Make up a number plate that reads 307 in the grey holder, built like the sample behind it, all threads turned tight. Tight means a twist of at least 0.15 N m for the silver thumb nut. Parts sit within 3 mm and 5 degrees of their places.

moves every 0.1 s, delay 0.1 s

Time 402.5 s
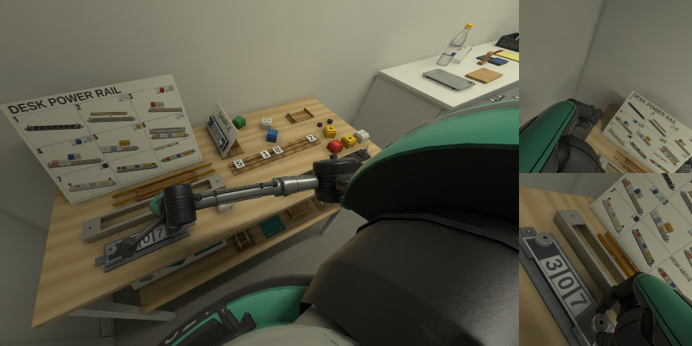C551 R442628305500600500421500561009t510529625i520562626m506545569r490541562l479541555e544588314 L380515258542557571591475466096t515512623i521394624m504394625r487393622l472396602e407523143 E466549

hold
Rt502498500i498503500
Rt501495500i500505500
Rt498496500i501505500
Rt493498500i506502500
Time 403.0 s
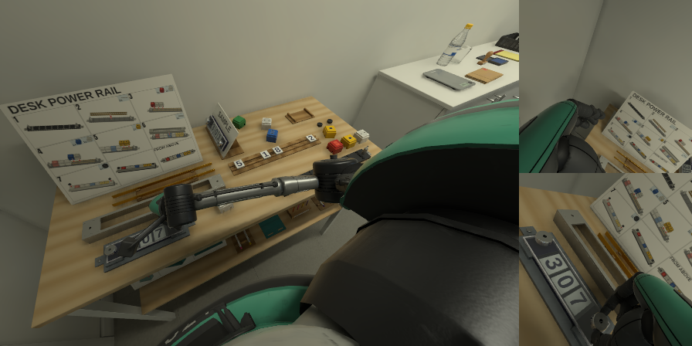C551 R442628305500600500421500561013t515527625i515565625m507545569r490541562l479541555e544588314 L380515258542557571591475466096t515512623i521394624m504394625r487393622l472396602e407523143 E466549

Rt488503500i512497500
Rt486507500i513494500
Rt491508500i509492500
Rt499509499i502492499
Rt507511499i496489498
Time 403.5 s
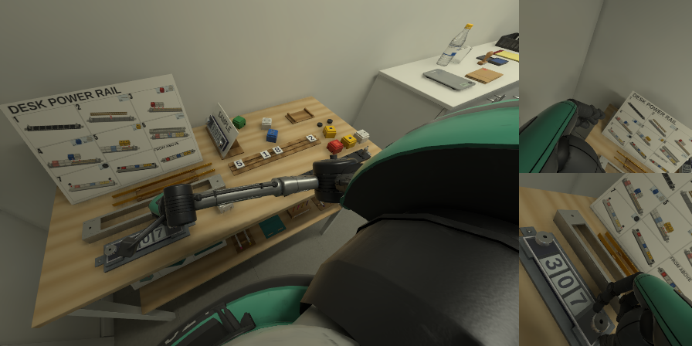C551 R442628305500600500421500561006t500532625i531561626m506545569r490541562l479541555e544588314 L380515258542557571591475466096t515512623i521394624m504394625r487393622l472396602e407523143 E466549

Rt510512498i493487496
Rt510507500i494490497
Rt510506499
Rt511506499i494491496
Rt511507498i493491496
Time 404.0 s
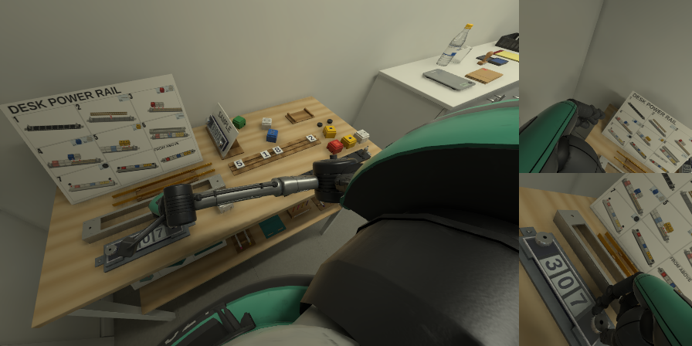C551 R442628305500600500421500561002t504534625i528558626m506545569r490541562l479541555e544588314 L380515258542557571591475466096t515512623i521394624m504394625r487393622l472396602e407523143 E466549

Rt511508497i493491495
Rt512510497i494490496
Ri495489496
Rt510512496i496489496
Rt509513496
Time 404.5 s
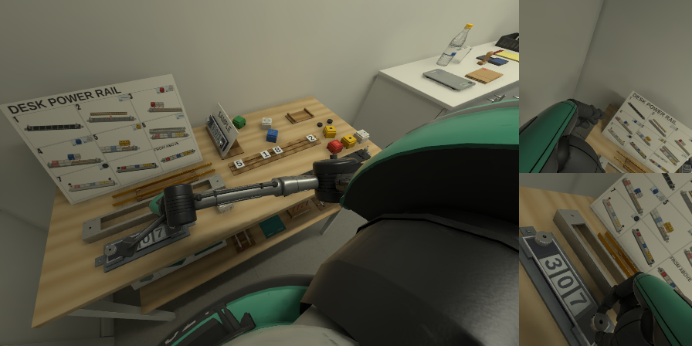C551 R442628305500600500421500561009t511530625i519562626m506545569r490541562l479541555e544588314 L380515258542557571591475466096t515512623i521394624m504394625r487393622l472396602e407523143 E466549

Rt503499500i498501500
Rt501496500i499505500
Rt500495500
Rt496497500i504503500
R500500500t490501500i510499500
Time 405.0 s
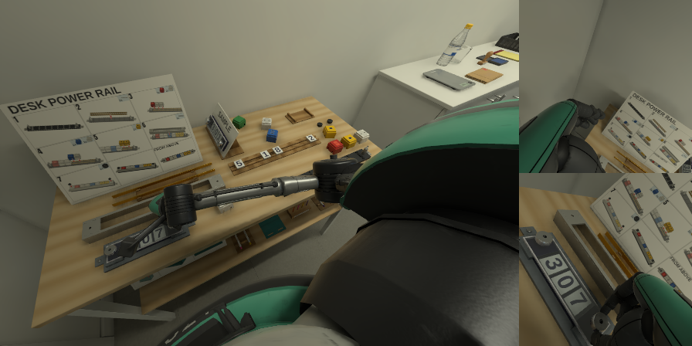C551 R442628305500600500421500561015t514525625i516567625m506545569r490541562l479541555e544588314 L380515258542557571591475466096t515512623i521394624m504394625r487393622l472396602e407523144 E466549

Rt486505500i513495500
Rt488508500i512493500
Rt495509499i504492499
Rt504511499i497490498
Rt510512498i493487496
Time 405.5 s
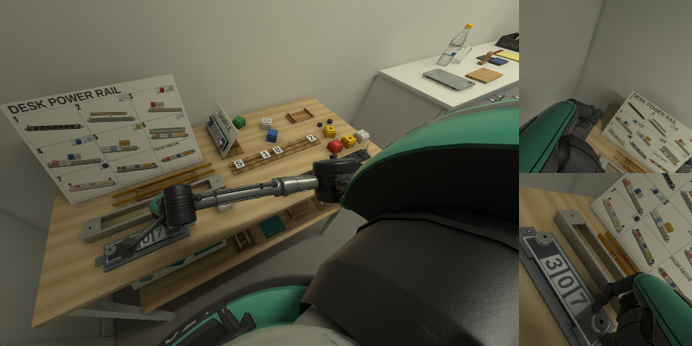C551 R442628305500600500421500561006t499532625i531560626m506545569r490541562l479541555e544588314 L380515258542557571591475466096t515512623i521394624m504394625r487393622l472396602e407523143 E466549

Rt511507499i494490497
Ri495491497
Rt511507499i495491497
Ri494491496
Rt511508498i493491496
